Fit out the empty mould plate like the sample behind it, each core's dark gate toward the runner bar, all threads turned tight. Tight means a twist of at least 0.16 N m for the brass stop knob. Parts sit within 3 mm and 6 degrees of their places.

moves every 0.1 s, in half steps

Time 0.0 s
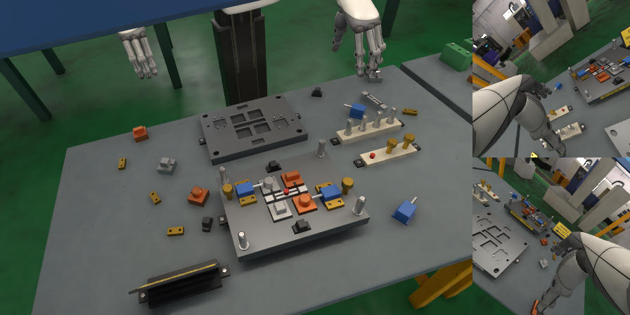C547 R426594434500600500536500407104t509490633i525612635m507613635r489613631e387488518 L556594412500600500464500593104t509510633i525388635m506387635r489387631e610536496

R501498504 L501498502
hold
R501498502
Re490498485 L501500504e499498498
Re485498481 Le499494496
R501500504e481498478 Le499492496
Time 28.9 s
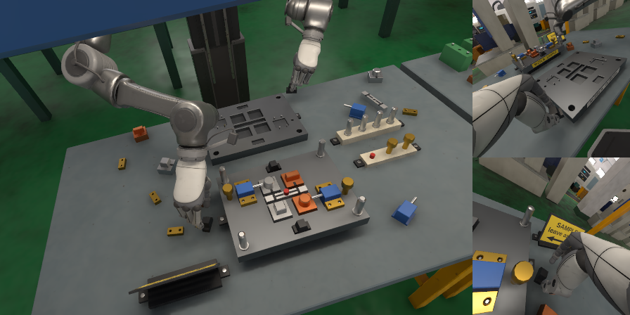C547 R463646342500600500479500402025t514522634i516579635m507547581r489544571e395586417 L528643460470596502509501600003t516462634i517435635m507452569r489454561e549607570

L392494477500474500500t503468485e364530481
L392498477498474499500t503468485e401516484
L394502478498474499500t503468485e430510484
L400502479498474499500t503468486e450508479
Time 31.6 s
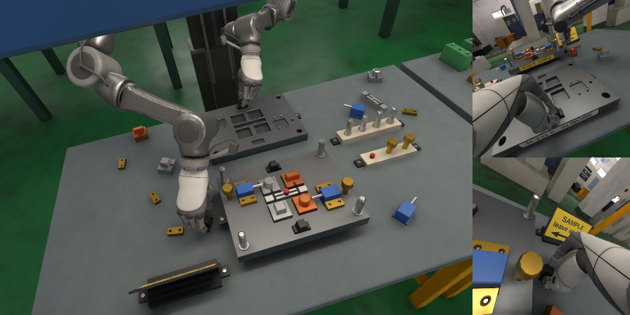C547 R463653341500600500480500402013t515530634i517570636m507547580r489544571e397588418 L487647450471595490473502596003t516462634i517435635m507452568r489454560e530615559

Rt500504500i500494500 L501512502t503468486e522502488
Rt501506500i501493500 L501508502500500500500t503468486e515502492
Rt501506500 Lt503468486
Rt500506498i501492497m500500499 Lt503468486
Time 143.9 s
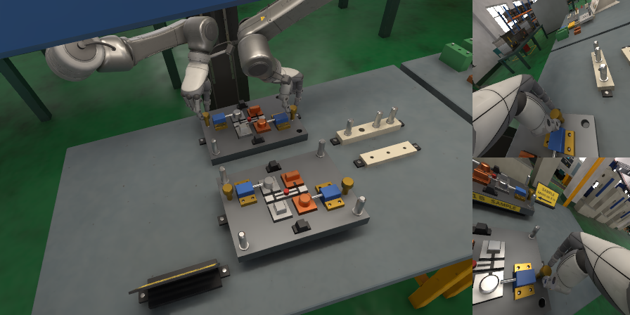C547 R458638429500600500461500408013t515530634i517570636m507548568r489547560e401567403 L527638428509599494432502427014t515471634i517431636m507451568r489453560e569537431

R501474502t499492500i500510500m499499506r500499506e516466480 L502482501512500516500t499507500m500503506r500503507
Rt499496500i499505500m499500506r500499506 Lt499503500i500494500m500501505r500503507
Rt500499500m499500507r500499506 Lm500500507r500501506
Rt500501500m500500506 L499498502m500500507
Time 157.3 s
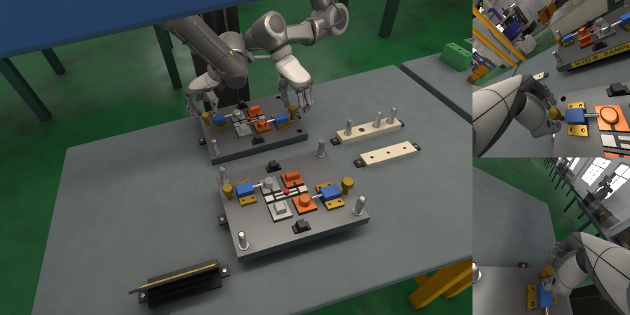C547 R458640429500600500403500525033t515526634i525575635m507575635r489544571e446523394 L527640428500600500432500573033t515474634i525424635m507425635r489457571e566613509

R499500502500500500500t500501500m500499500 Lt500499500i500499500
Rt501504500i500496500m500496500 L499498502501502498500t501496500i500503500m500503500
R499498504500504500500t501507500i500493500m500492500 L499498502500504500500t501492500i500506500m500507500
R497498503500506500500t501505500i500495500m500495500 L498498501500506500500t501495500i500510500m500510500
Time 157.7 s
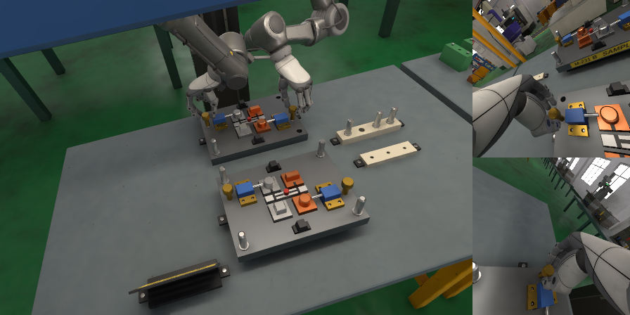C547 R458640429500600500403500526026t515529634i525572635m507571636r489544571e445524394 L527640428500600501433500574027t515470634i525427635m507428635r489457571e567613509

R498498501500506500500t501504500i500495500m500495500 L498498501500506500500t501496500i500506500m500504500
R498498501500506500500t500500499i500499500m500499500 L499498502500506500500t500501500i500504500m500504500e514494494
R499500502500506500500t501509498i500496499m500495498r500500499 L499498502500506500500t500498499i500499500m500501500
R499500502501536498500t502520494i499491497m499491496r500500497 L498500501500536500500t501485495i499506498m499507497r500500498
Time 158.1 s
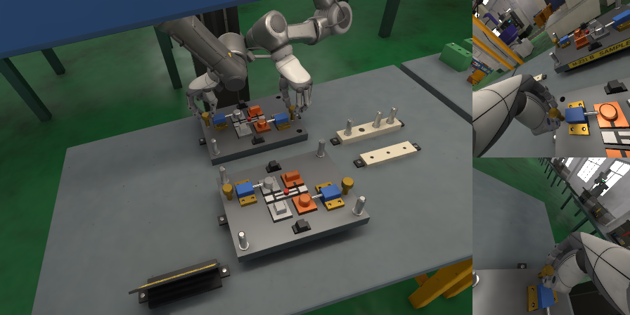C547 R458640429500600500405500531020t515531634i525568635m507567635r489544571e444524394 L527640428500600501436500577020t515469634i526433635m507433635r489457571e569612508

R498498501501578498500t502518494i499492497m499492496 L498500501500580500500t503472490i498512496m499512494r500500497e605442510
R498500501500604500500t501519494i498490497r500500497 L498498501499604502500t504467487i498515495m499515493r500500497
R496500501500610500500t502522492i498489496m500493497r500500497 L499498502501610502500t503468487i498513495r500500497e635394493
R496498501500612500500t502526491i498488496m500492497r500500497 L499498502501612502500t503468487r500500497
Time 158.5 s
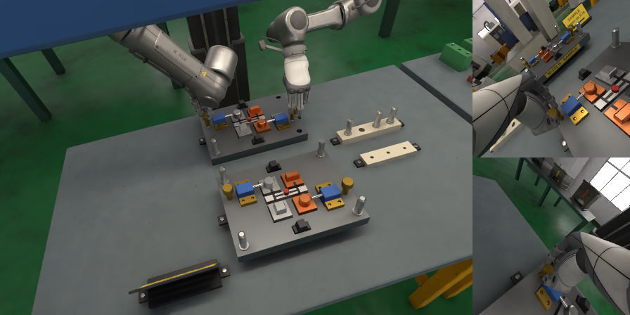C547 R459640429500600500446500584016t516533634i526567635m506564633r489544567e423528390 L526640428501600501500499600015t516466634i526435634m506434634r489457568e594596509

R496498501501612498500t503529488i498486495m500491496r500500497 L499498502499612502500t503470488r500500497
R493500502501610498500t503530487m500490495r500501497 L498498501501610502500t503471488i498511496m500514494r500499497e586360427
R493500504501610498500t502529488r500501497 L498498501501610502500t502472489m500513494r500499497
R493500504500604500500t502528489i497487495m500491496r500501497 L498498501501604504500t502473490i498510497m500512495r500499497
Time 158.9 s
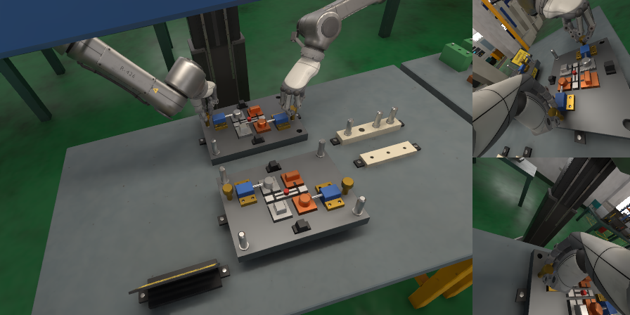C547 R459640428500600500525500597015t516534633i526566635m506564634r489544563e397531392 L527640428502600501574498567015t516466634i525435634m506434634r489456564e612567495

R494498505500596500500t502527489r500501498 L498498501501596502500t502474490i498509497r500499497
R494498507501588498500t502526490i497488496m500492497 L498498499501586502500t502475491m500511495
R494500507501580498500t502525491r500501499 L498498499502578501500t501476492r500499498e452370357
R494500507500574500500t502524491i498489496m500493497r500501499 L499498498501572498500t501477492i499509497m500510496r500499499e450428398
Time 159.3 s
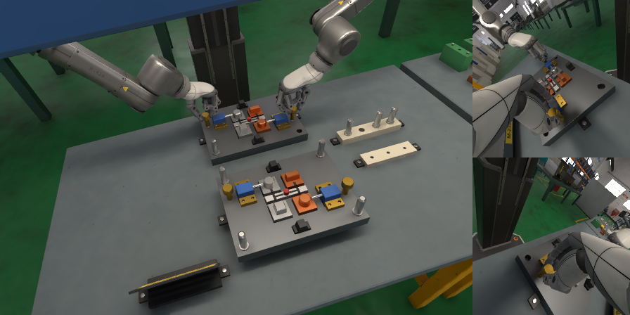C547 R459640428500600500580500560016t516534633i526567635m506564634r489546561e381530397 L527640428500600500600500507015t516466634i525435635m506434635r489455561e610538467

R495500509502576501500t501523491 L499498498501574498500t501477492r500499499e458490438
R499500510502590501500t501522492m500493497e478508510 L498498499502590501500t501478493
R502500509501604498500t501522492 L498498501502606501500t500479493
R500498508500610500500t501525491e455570533 L496498501502612501500t500479492
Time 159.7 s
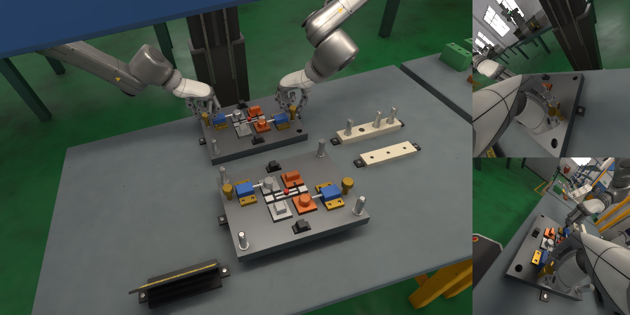C547 R458641428501600500600499497016t516533634i526566635m506563634r489546560e375532400 L527640428500600500583499444015t516466634i526434635m506434635r489454560e601538454

R499498510500610500500t502526490e459598540 L496498501502612501500t500479492
R499500510500610500500t502527490i498489496m500493497e486610535 L496498501502612499500t500479493i498509497
R502500509500610500500t502526490e514616529 L496498501501610498500t500478492
R502500507500610500500t501527490i498487496e537624531 L497498503500612500500t500477492i498510496m500511495
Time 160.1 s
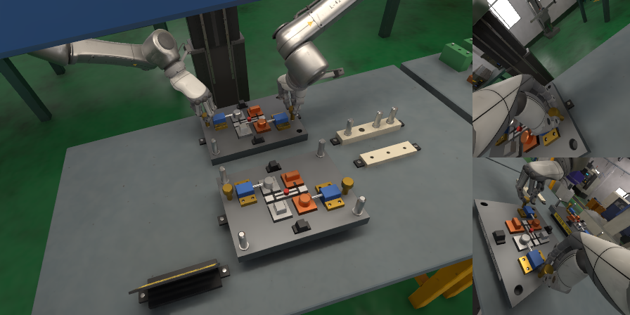C547 R458640428500600500566500425016t516534633i526567635m507564634r489546560e371554408 L527640427500600500515500401015t516466634i526434635m506434635r489454560e585540441

R504500507500610500500t501527489e553626534 L497498503500612500500t500477492
R504500507499610502500t501527489 L497498503501612498500t500477492
R505500506499600502500t501526490i497487495e559614548 L497498503501602498500t500477492e441488466
R505500506499562502500t501525490 L497498503501562498500t500477492
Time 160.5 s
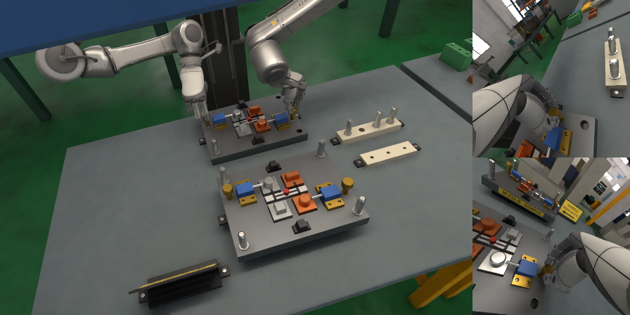C547 R457641428500600501492501400016t516534633i526567635m507565634r489546560e381580417 L527640427500600500439500421015t516466634i526434635m506434635r489454560e572538432

Rt501524491 Lt500477491i498511496
Rt501524491i498487495 Lt500477491m500512494
Rt501524491 Lt500477491
Rt500518494i498491497m500494498 Lt499484494i499508497m500509496
R503498503501498498500t500505498i499497499m500498499 L499498504500498500500t500495499i500502499m500503499
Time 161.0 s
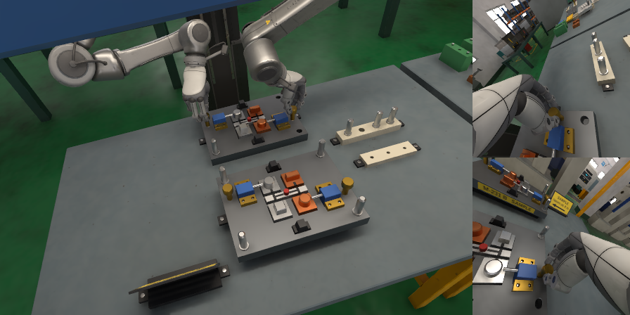C547 R458641428499600500483500401016t516534633i526567635m507565634r489546560e383583419 L527640427501600501432501426015t516465633i526434635m506434635r489454560e570537431

R503500503501486498500t500499500i499500500m500501500 L499498504500486500500t500501500i500499500m500499500
R503500503501450498500i500501500e476442468 L499498504499450502500
R504498501501416498500t500499500m500501500 L499498502500416500500t500501500i499499500m500499500
R503498503500400500500i500501500m500501500e451384453 L499498502500402500500m500499500
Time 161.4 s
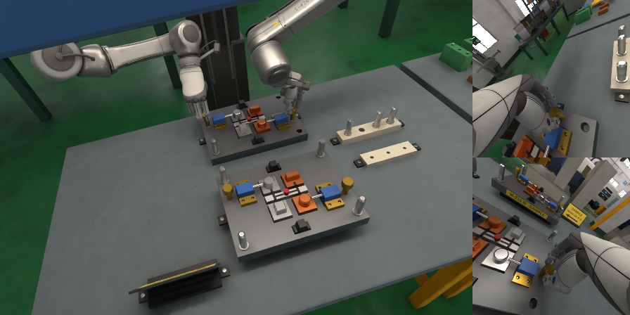C547 R458641428500600500517500401020t516532633i526569635m507566634r489546560e378573413 L526640427501600501462501408019t516467634i526432635m506432635r489454560e575539434

R501498502500396500500t500497500i500503500m500503500 L501500502498398499500t500503500i500497500m500496500
R501498502502398499500t499494500i500506500m500508500r500499504e458380467 L501500502498398499500t499506500i500493500m500493500r500501504e562506543
R501498504502398499500t499493500m500510500r500499506 L501498502499398502500i500492500r500503507
R499496504502396499500t499496501m500506501r500499506 L501498502499398502500i500496500r500503507e569500556
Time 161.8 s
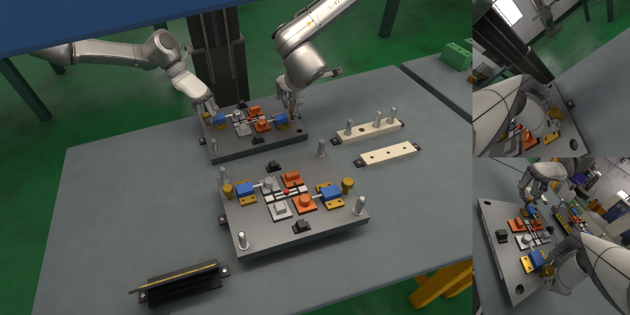C547 R458641429499600499581500441031t515527633i526574635m507574634r489545564e370549406 L526640428501600501537500407030t515472634i526425635m506426635r489455563e589540444

R499496502502398499500t500499501r500499506e490416485 L503498503498400501500m501498500r500501506
R500496500502398499500r500499505 L503500503498400501500r500500505
R500496500502400499500r500499504 L501500502498400501500e559488561
R500498500502408499500r500499502 L501500502498408501500
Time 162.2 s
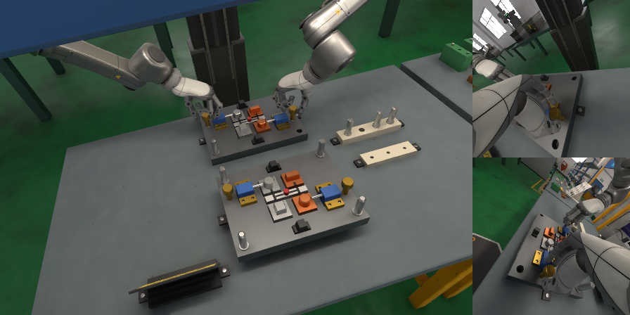C547 R458641429500600499599500513034t514526634i526575635m507576635r489544570e373533401 L526640427502600501591499458033t515474634i526425635m507424635r489456571e602538456

R502498501502416501500 L502498501498418501500
R500498500502422501500 L499498504498424501500e538508555
R500498500502426501500e561486476 L496498507499428502500e545564590
R501498502499428502500 L495498509498430501500e540604614
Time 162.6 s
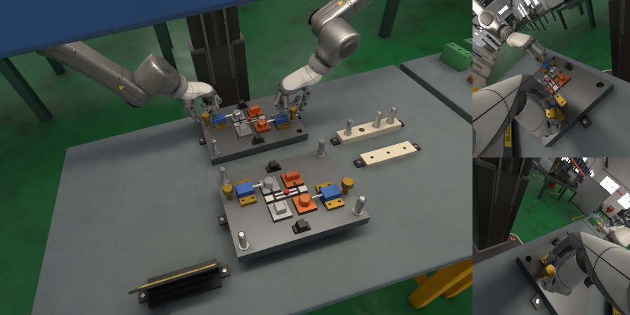C547 R458641428501600500579499561034t514526634i526575635m507576635r489543571e384528396 L527640427502600502600498509033t515474634i526425635m507424635r489456571e611542470

R503498503499422502500 L498500508496422501500e523626628
R503498503500410500500 L499500504496410501500e501642634
R502498501502400501500e597502480 L499498502496400499500
R500500500501396502500e598518487 L500498500494398498500
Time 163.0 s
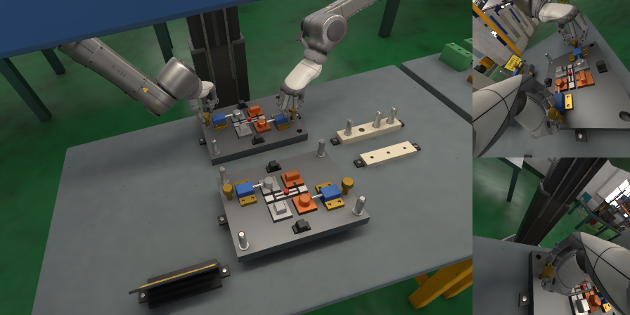C547 R458640429501600500518499598034t514526634i526575635m507576635r489543571e402526391 L526640428500600503569498573033t515474634i526425635m507424635r489456571e612569496

R500500500499398502500 L498498499495396496500
R502500501498398501500 L498500501497396497500
R502498501498396501500 L498498501497396497500
R501498502499396502500e612494510 L498498501497396497500e382606513
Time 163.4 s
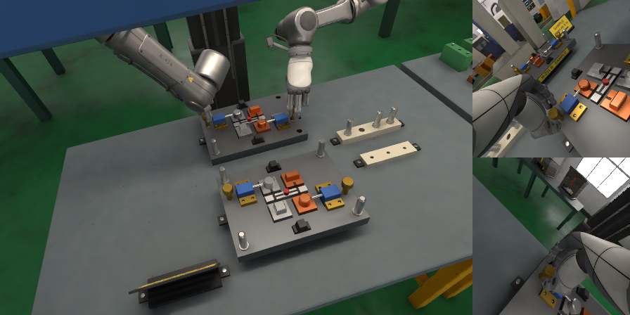C547 R458641429501600500444500583034t514526634i526575635m507576635r489543571e424526390 L527640427499600502498498600033t515474634i526425635m507424635r489456571e594596510

R501498502499398502500e592504512 L497496503497398495500
R501500502499398502500 L495496503499398496500
R501500502499424502500 L493496502499424496500
R501498502498466499500 L495496503499466496500
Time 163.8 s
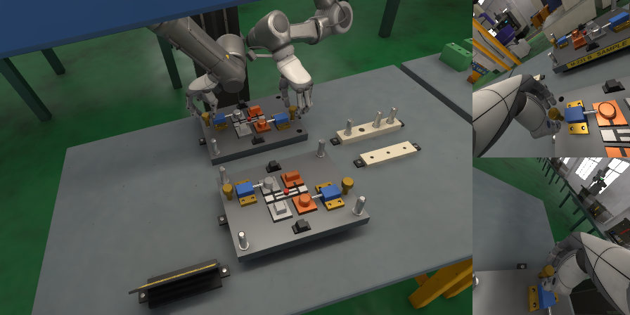C547 R458641428500600501404500529034t514526634i526575635m507576635r489543571e443525393 L527640428499600500435499576033t515474634i526425635m507424635r489456571e568613509

hold
hold
Rt500501500i500501500 L498498501501500498500t500501500i500499500
R499500502500502500500t501504500i500497500m500496500 L498498501501502498500t500497500i500502500m500503500
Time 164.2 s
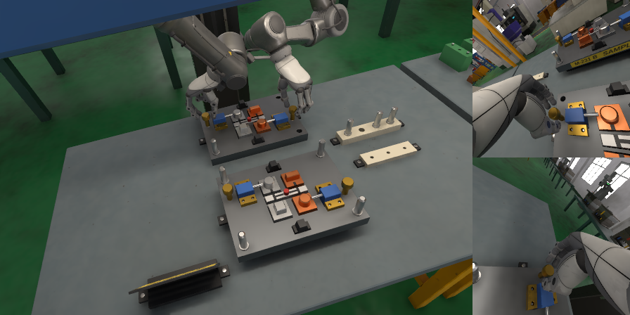C547 R458641429501600500403500525034t514526634i526575635m507576635r489543571e444525394 L527640428500600501432500573033t515474634i526425635m507424635r489456571e566614509

R499500502500504500500t501508500i500494500m500493500 L498498501500504500500t501494500i500506500m500507500e509490496
R499498502500504500500t501505500i500490500m500490500 L499498502500506500500t501491500i500509500m500510500e511490497
R499498504500504500500t501504500i500496500m500495500 L499498502500506500500t501495500i500509500m500505500
R497500503500506500500t500499500i500496500m500496500 L499500502500506500500i500503500m500505500
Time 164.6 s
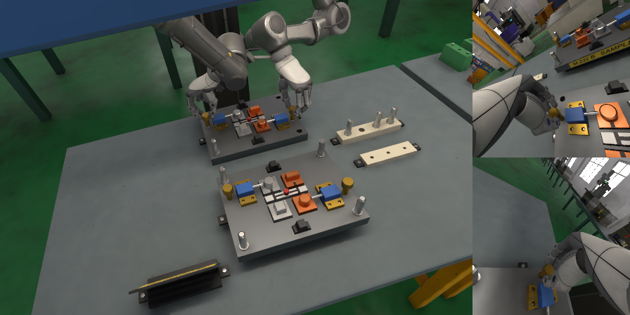C547 R458641429500600500404500528021t515532634i526568635m507568635r489543571e443525393 L527640428501600501434500576020t516468634i526431635m507432635r489456571e568613509

R498500501500514500500t501507498i499498499m500498499 L498498501500512500500t500501500i500499500m500501500
R499500502500550500500t502520494i498492498m500492497r500500498 L498498501500548500500t501489497i499503499m499506498r500500499
R499498502500588500500t503531488i498487495m499487493r500500497 L498500499500588500500t502477492i498510497m499511495r500500497e619432507
R498498501500606500500t503532487i498485495m499487494r500500497 L500498500499608502500t502476491i498511496m499512494
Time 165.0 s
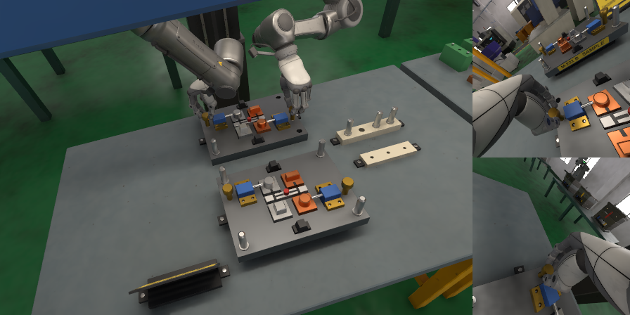C547 R459641429500600500420500561016t516534634i526567635m507564634r489543569e433527391 L526640428501600501465500594016t516467634i525434635m506434635r489456570e581606510

R496500501500610500500t503532487i498484494m499487494r500500497 L499498502501612502500t502473490i498511496m500512494r500500497
R496498501501612498500t503530488m500489495r500500497 L499498502501612502500t503471488i498511496m500513494r500500497e619378470
R493500502501612498500t503529488i497486495r500500497 L499498502501610504500t503470487i498512495m500514493r500500497
R493500502501610498500t502526490i497487496m500491496r500500497 L498498501501610504500t503470488i498512496r500500497
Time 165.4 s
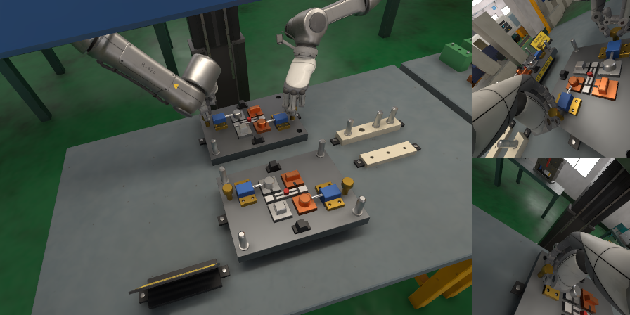C547 R459641428500600500491500600015t516534634i527566635m506563634r489543566e406531391 L527640428501600501547498588015t516466633i525435634m507434635r489456566e606581504

R493500504500608500500t502524491i497489496m500493497r500501497 L498498501501610502500t502471488r500499497
R493500504500602500500t502522492m500494497r500501497 L498498501501602502500t502471488i498511496m499514494r500499497e528348367
R493500504501594498500t501521493i497490497m501495498 L496498501501592502500t502472489r500499497
R494500507501586498500t501520493r500501498 L498498501501584502500t502473490i498510497m500512495
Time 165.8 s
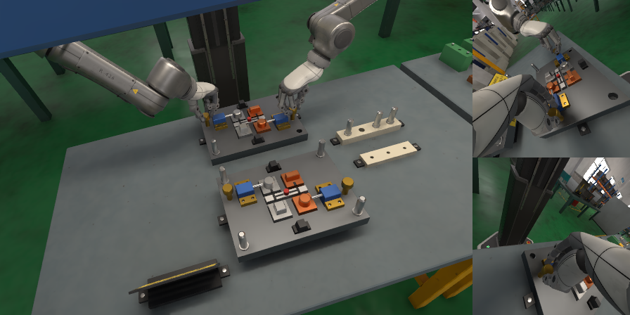C547 R459641428500600500562500578016t516534634i526566635m506563634r489544562e385532396 L527641428501600500595499531015t516466633i525435634m506434635r489455562e614550479

R494500507501578498500t501520494i498491497 L501498498502576501500t502474490i499509497r500499498e448382364
R496500507500574500500t501519494m500495498r500501499 L501498498501572498500t501475491e452452413
R497500510502580501500t501519494r499502499 L498498499501580498500t501477492m499512495r500498499
R499500510502594501500t501518494e486504506 L498498501502594501500t501478492i498509497m499512495
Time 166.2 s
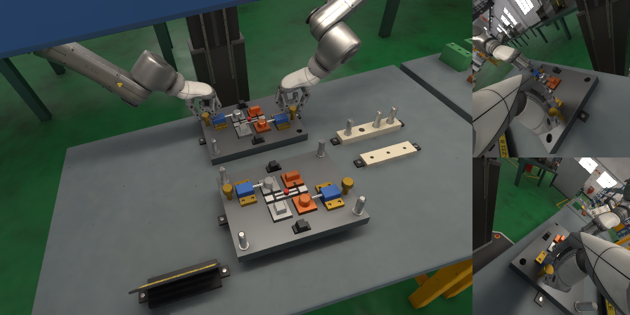C547 R458641428500600500593500538016t516534634i526567635m506564634r489545561e378530398 L527640428501600500598499483015t516466633i526435635m507433635r489454560e605536460

R502498509501606498500t501520494i498490497e469542520 L498498501502606501500t501478492
R500500508500610500500t501521493e447584539 L496498501502612501500t500479492m500511495
R497500510500610500500t501522492e455612547 L496498501502612499500t500478492
R497500510499610502500t501522492e486620542 L496498501501612498500t500478492
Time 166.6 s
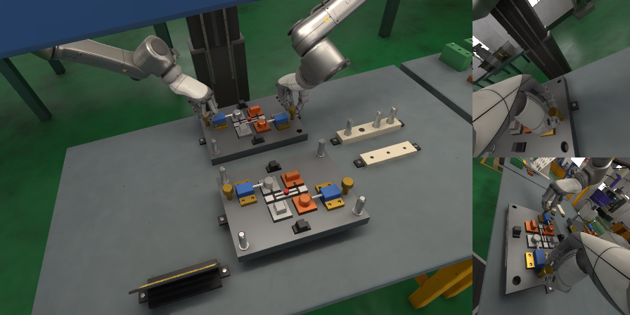C547 R458641428500600501588500452016t516533634i525566635m506564634r488547560e370544405 L527640428500600500549500413015t516466633i526434635m507434635r489453560e592539446

R502500509499610502500t501521493e519624535 L496498501500612500500t500477492
R504500507500610500500t501522492i498489496m500493497e542626533 L498498501500612500500t500477492
R504500507498612499500t501523492i498488496e556628537 L497498503501612498500t500477492
R504500507499610502500t501523492 L497498503501612498500t500477492
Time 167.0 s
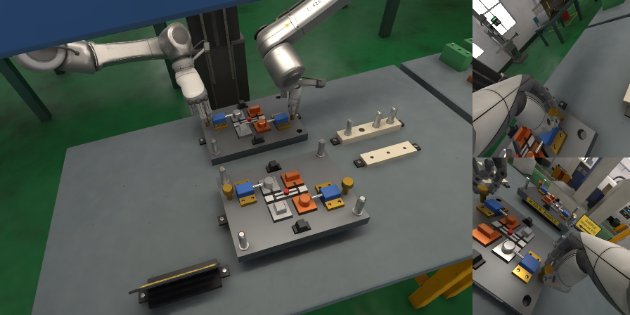C547 R458641428501600501523501403016t516534634i526567635m506564634r488547560e376571413 L527641427500600500468500405015t516466633i526434635m507434635r489453560e576538435

R505500506499588502500t501523492e553600547 L497498503500590500500t500477492
R505500506498546501500t501523492 L497498503500546500500t500478492i498510496
Rt501523492 Lt500478492
R503500503500502500500t501522492 Lt500479492
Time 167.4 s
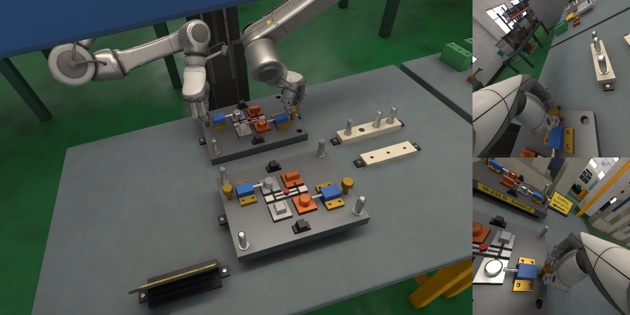C547 R458641428500600500483500402016t516534634i526567635m507564634r488547560e382584420 L527641427500600501433501426015t516465633i526434635m507433635r489453560e571537432

Rt501522493 L499498504500502500500t500478492
Rt500522493 Lt500477491i498511496m499512494
Rt500522493 Lt500476491
R503500503500498500500t500512497i499493498m500496499 L497498503498498499500t500487496i499506498m500507497
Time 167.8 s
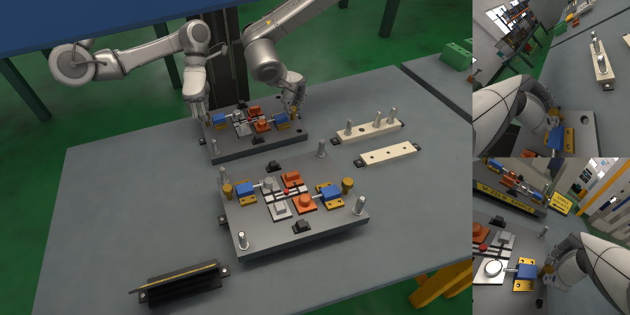C547 R458641428500600500482500402016t516534634i526567635m507564634r488547560e382584420 L527641427500600501432501427015t516465633i526434635m506433635r489453560e571537432

R503500503500496500500t500501500i500499500m500499500 Lt500499500i500501500m501501500
R503500503500476500500t500499500i500501500m500501500 L499498504500478500500t500501500i500499500m501499500
R503500503501438498500e470430460 L499498504500438500500t500501500m500499500
R503500503501410498500t500499500i500501500m500502500 L499500502500408500500i500499500m500499500
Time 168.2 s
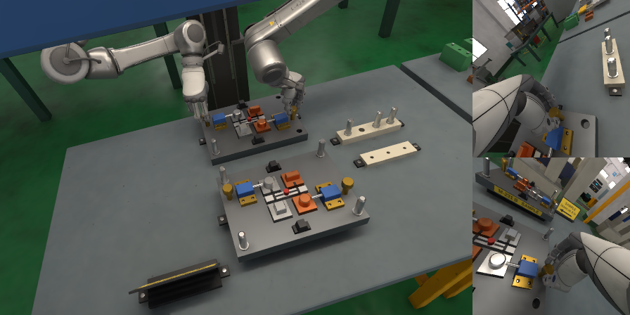C547 R458641428500600500504500400019t516532634i526569636m506566635r488547560e380577416 L526640428501600501450501413019t516468634i526432635m507432635r489453560e573538433

R503498503501398498500e449382454 L502500501500400500500t500500499m500499500e551510533
R501498502501396498500t499496500i500504500m500504500 L502498501500398500500t499504500i500496500m500495500
R501498502502398499500t499493499i500506500m500509500r500498505e463380469 L501498502498398499500t499507500i499493500m500493500r500502505
R501496504502398499500t499493499m501510500r501497507 L501498504498398499500i499492500r500503507e567504551
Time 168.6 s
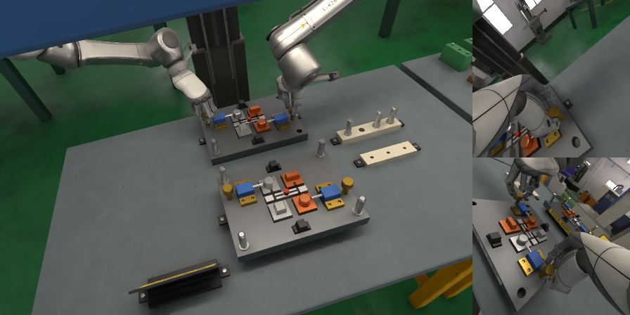C547 R458641428500600500565500424024t515530634i526571636m506569635r488547560e370554408 L526641427501600501515501401024t515469633i526430635m507429635r489453560e586540442

R499496502502396499500t500497500m500505501r501497507 L503498503499398502500t499503500i500496500r500503507
R499496502502396499500r500499506e510412474 L502498501499398502500r500501506e569496564
R499496502502398499500r500499504 L501500502498398501500i500501500
R500498500502404501500t500501500m500499500r500500503 L501500502498404501500t500500501r500500503e556484558
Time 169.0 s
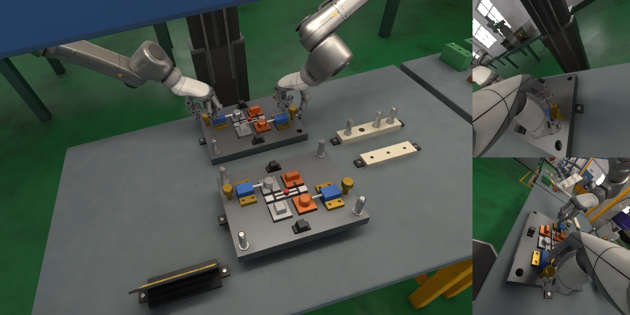C547 R458641429500600500600500491034t514525634i526575636m506576636r489544569e372535402 L526640427502600501579499439033t515474634i526424635m507425635r489456569e600539454

R500498500502412501500 L503500503498412501500
R500498500502418501500r500500501 L501498502498418501500
R500498500502424501500 L496498505498426501500e540524564
R502498501502428501500 L493498508498430501500e544578598
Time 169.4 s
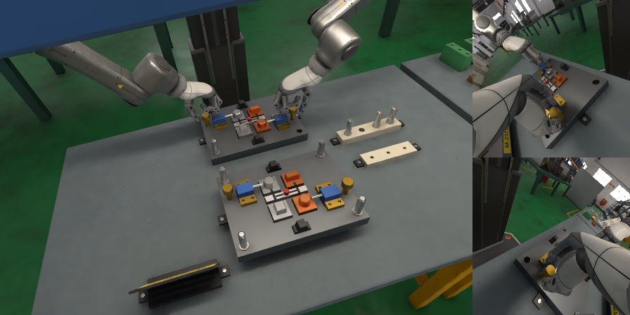C547 R458641429500600500581500559034t515526634i526575636m507575636r489543571e382529397 L527641427502600502600498507033t514474634i526425635m507425635r489456571e609538466

R504498501500428500500 L496498507498428501500e536610619
R503498503500418500500 L500498506498418501500e516632632
R501498502499404502500 L499500504496406499500
R502498501499398502500e604504480 L499500502494398498500
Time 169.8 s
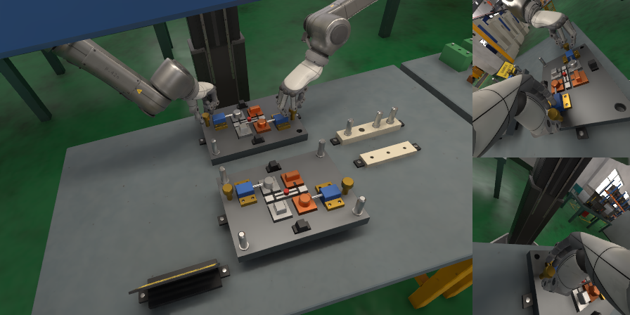C547 R458641429501600500531500595034t515526634i526575636m507575636r489543571e398527392 L526641428501600503578498563033t514474635i526425635m507425635r489456571e613565492

R502498501499398502500 L500498500494396498500
R502500501499398502500 L500498500496396499500
R502498501499398502500 L498498499497396497500e405620547
R501498502499398502500e601506504 L498498501497398495500
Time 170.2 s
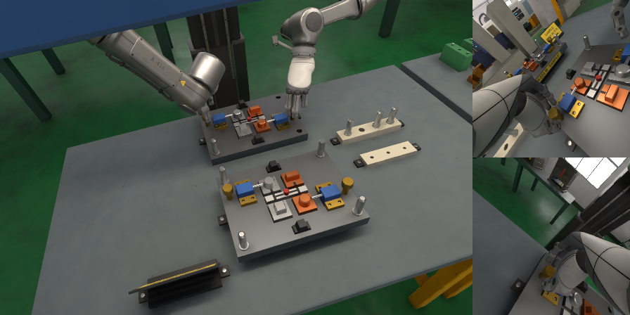C547 R458641429501600500457500590034t515526634i526575636m507575636r489543571e421526390 L527641428499600502512498599033t514474635i526425635m507425635r489456571e598592509

R501500502499396502500 L498498501497398495500
R501500502500396500500e598496514 L496498501497396495500
R501498502500402500500 L495498503499400496500
R501500502498436501500 L495498503499436496500e411542483
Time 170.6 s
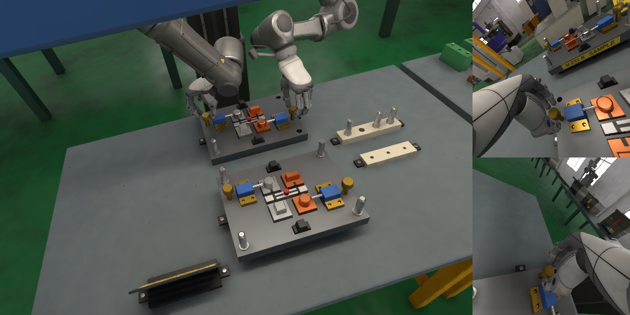C547 R458641429501600501406500535034t515526634i526575636m507575636r489543571e440525393 L527641427499600501440499580033t514474635i526425635m507425635r489456571e571612510

R501500502498476501500 L495496503499476496500
hold
hold
R499498502500502500500t500501500i499498500m500498500 L499498502500502500500t500498500m500501500
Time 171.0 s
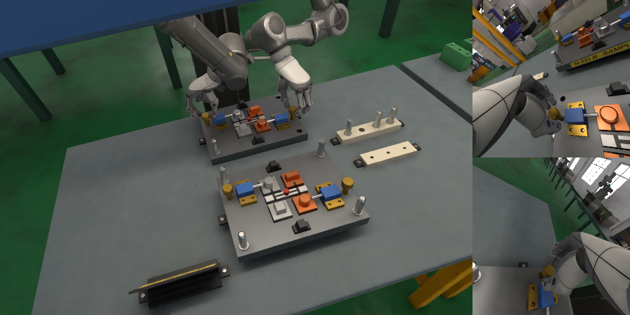C547 R458641428500600500403500525034t515526634i526575636m507575636r489543571e444525394 L527640428500600500432500573033t514474635i526425635m507425635r489456571e566613509

R499498502500504500500t501504500i499494500m500494500 L499498502500504500500t501494500i500504500m500505500
R499498504500506500500t501508500 L499498502500506500500i500507500m500508500
R499500504500506500500t501509501i500494500m500494500 L498498501500506500500t501494500i500510500m500505500
R499500502500504500500t501504501i500494500m500494500 L498498501500504500500t501495500i500504500m500505500
